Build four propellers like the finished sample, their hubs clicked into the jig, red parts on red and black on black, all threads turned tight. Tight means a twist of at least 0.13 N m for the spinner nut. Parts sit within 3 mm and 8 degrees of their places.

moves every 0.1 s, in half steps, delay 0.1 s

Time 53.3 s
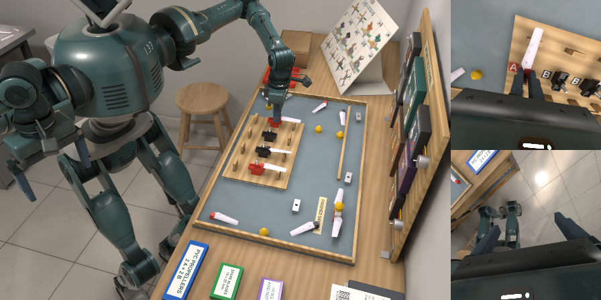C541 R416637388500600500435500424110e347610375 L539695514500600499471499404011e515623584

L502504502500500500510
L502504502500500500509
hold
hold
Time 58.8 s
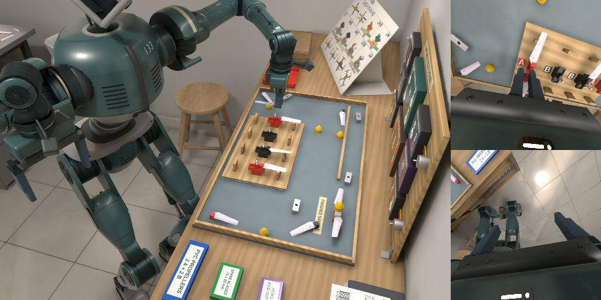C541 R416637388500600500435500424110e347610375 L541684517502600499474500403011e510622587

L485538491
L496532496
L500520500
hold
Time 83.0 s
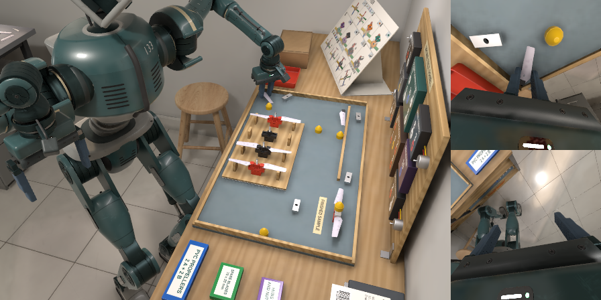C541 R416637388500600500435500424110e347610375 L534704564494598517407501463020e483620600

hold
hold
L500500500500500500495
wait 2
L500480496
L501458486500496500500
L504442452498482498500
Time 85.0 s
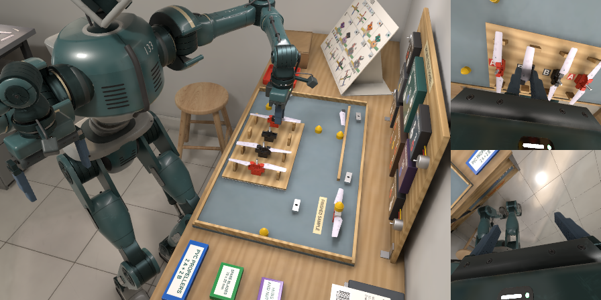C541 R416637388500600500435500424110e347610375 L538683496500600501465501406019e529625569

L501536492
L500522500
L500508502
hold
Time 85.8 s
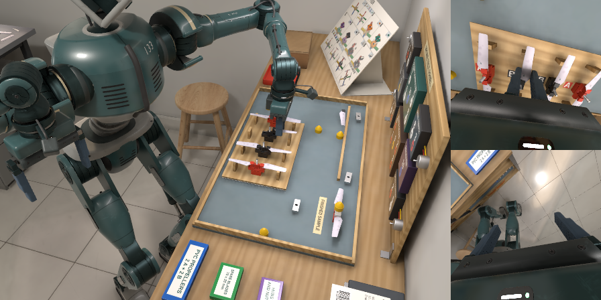C541 R416637388500600500435500424110e347610375 L539691492501600500469500405019e531626566

L500512500
L498508502
L498504502
L498502500
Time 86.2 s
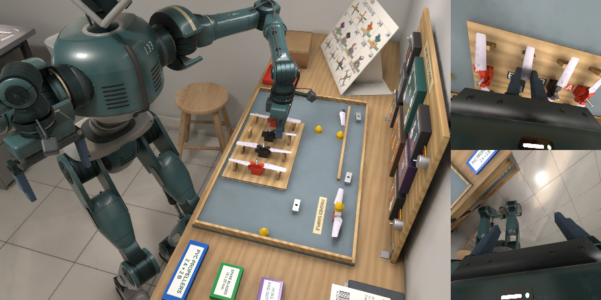C541 R416637388500600500435500424110e347610375 L539694492501600500469500405019e531627566

L498502498
L500502496
L504502498
L504502500
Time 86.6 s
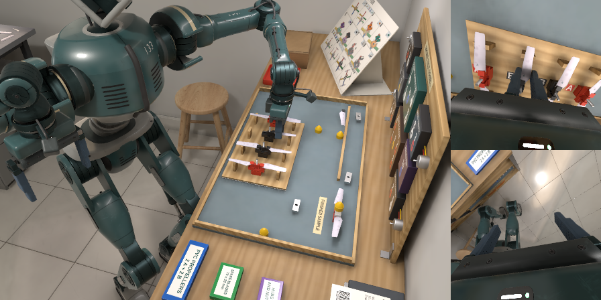C541 R416637388500600500435500424110e347610375 L539694492501600500469500405019e531627566

L504504502
hold
L502502502
hold
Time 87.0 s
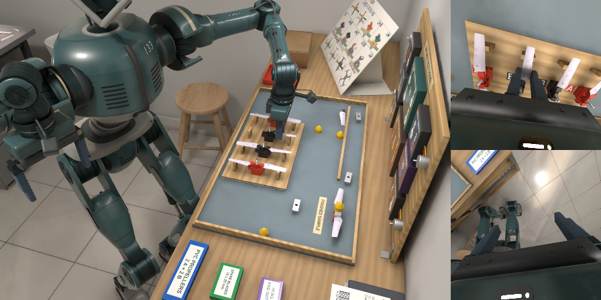C541 R416637388500600500435500424110e347610375 L539695492500600500469500405019e531627566

hold
L502502502500500498510
hold
hold
hold
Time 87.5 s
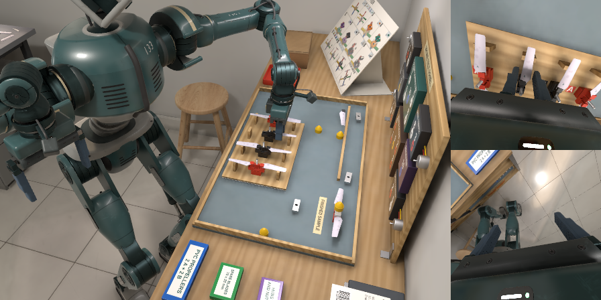C541 R416637388500600500435500424110e347610375 L539695492501600500469500405029e531627566

L500490500
L502474500
L517464511500492500500
L542462529500474498500
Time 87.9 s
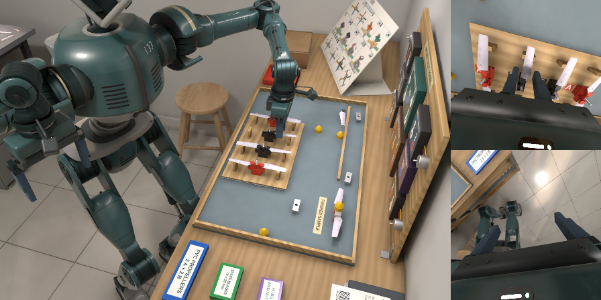C541 R416637388500600500435500424110e347610375 L540692492502600500470500405029e530626567

L572468549500450494491
L593478563499428492500
L604488572501414492500
L608494576503408492500
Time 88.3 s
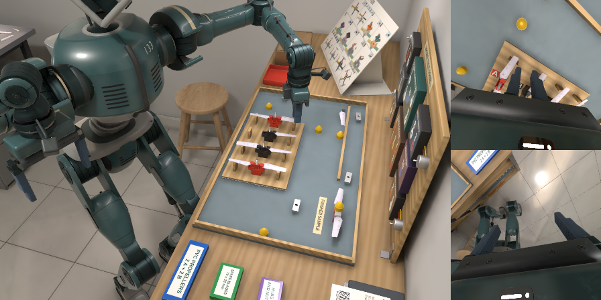C541 R416637388500600500435500424110e347610375 L556686503505600501510500400020e526625572

L608498576505408492500
L608500576505408490500
L606504576507408491500
Re500502500 L604508576510408493500e525498466
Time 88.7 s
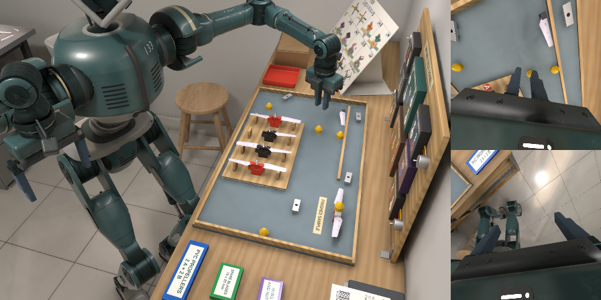C541 R416637388500600500435500424110e347610375 L578685519508599508570500428020e525625573

L598512569510418495500
L585516558508436495500
L559524542506458496500
L534528523
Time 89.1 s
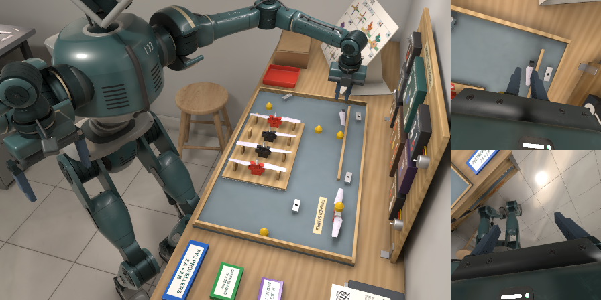C541 R416637388500600500435500424110e347610375 L597688533503599517597501475020e531625565

L515522509502496498500
L504512502
L502504498500500500500
hold
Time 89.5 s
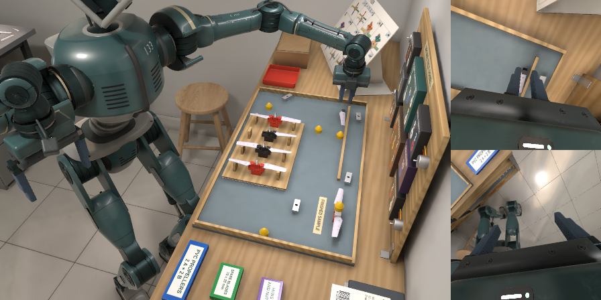C541 R416637388500600500435500424110e347610375 L600692535503598518598500479020e533626562

hold
L500518500
L500536500498500498500
L500544498
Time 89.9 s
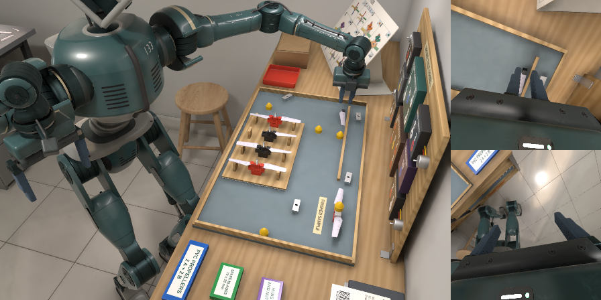C541 R416637388500600500435500424110e347610375 L600694535503598518598500479020e533627562

L500540498
L500524498
L500508500500502500500
L500500500
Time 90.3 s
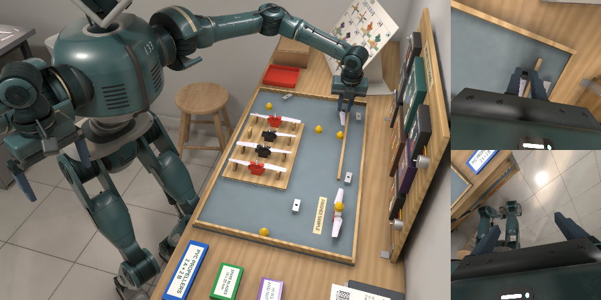C541 R416637388500600500435500424110e347610375 L600701535504598517598500479020e534628561

hold
L500500500500500500480
hold
hold
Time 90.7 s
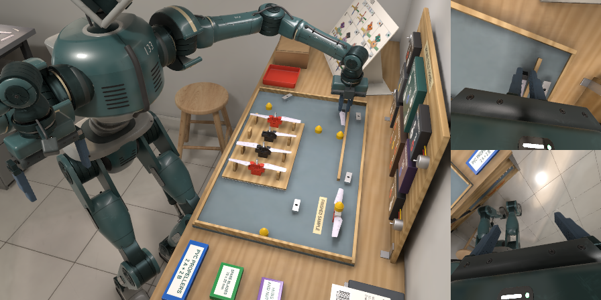C541 R416637388500600500435500424110e347610375 L600701535504598517598500479012e534628561

hold
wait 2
L500482500
L494462496500502500500
L469448482498518500500
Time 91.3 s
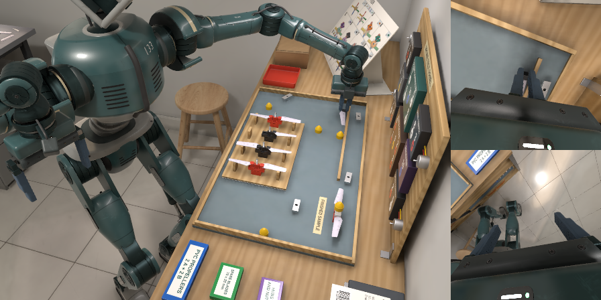C541 R416637388500600500435500424110e347610375 L600700535504598517598500479011e534628561

L441446466496536502500
L414454450494560502500
L395464440492578505500
L385472435492586507500
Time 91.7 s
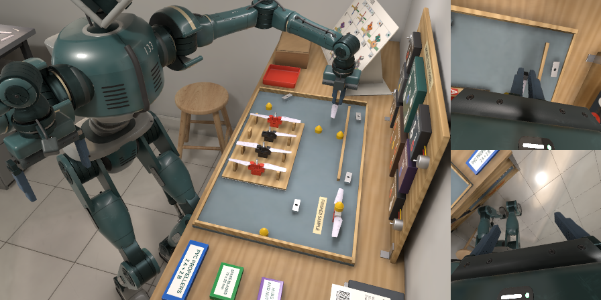C541 R416637388500600500435500424110e347610375 L592690530507599514592499462011e528626570

L382478433495586508500
L382482433495588508500
L382484433495588510500
L381486433497588510500
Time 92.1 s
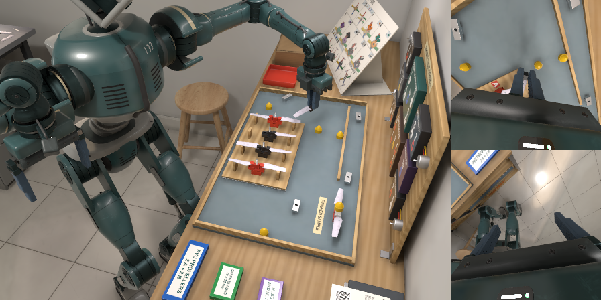C541 R416637388500600500435500424110e347610375 L565684515509599504547499412011e522624577

L381490435499586510500
L387494440501578510500
L400502448501566510500
L429518461501542508500
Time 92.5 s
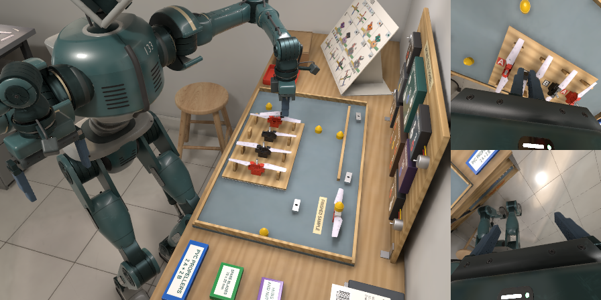C541 R416637388500600500435500424110e347610375 L541681501504600499488500401011e523625576

Re500502500 L456534475500520504500e516500479
L481540487
L496534494
L500522500
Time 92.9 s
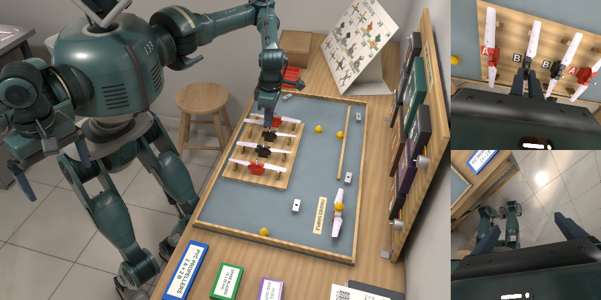C541 R416637388500600500435500424110e347610375 L530686496501600500469500405011e527625571

hold
hold
hold
L500506500
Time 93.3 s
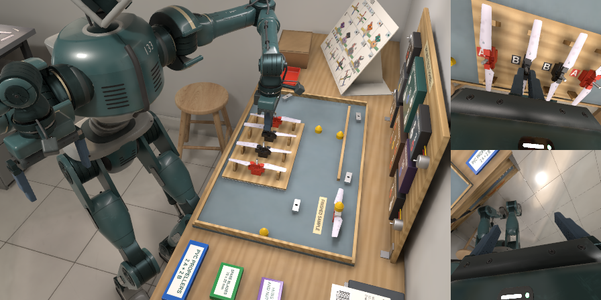C541 R416637388500600500435500424110e347610375 L530690495501600499469500405011e527625571

L498510502
L498514502
L500514500500498500500
L500510500
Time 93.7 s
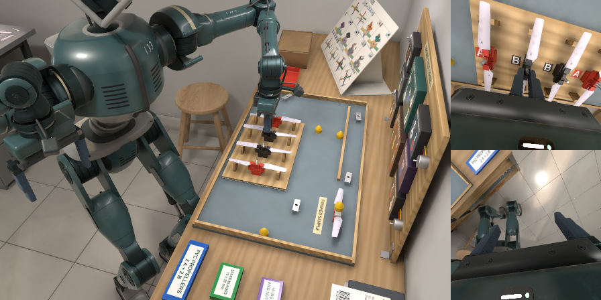C541 R416637388500600500435500424110e347610375 L530692496501600499469500405011e527626571

L498504502
L498500500
L498500498
L500500496
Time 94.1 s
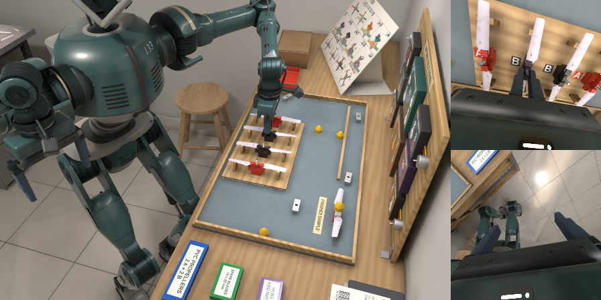C541 R416637388500600500435500424110e347610375 L530693496501600499470500405011e527626571

L502502498
L504504500
L504504504
L502502504
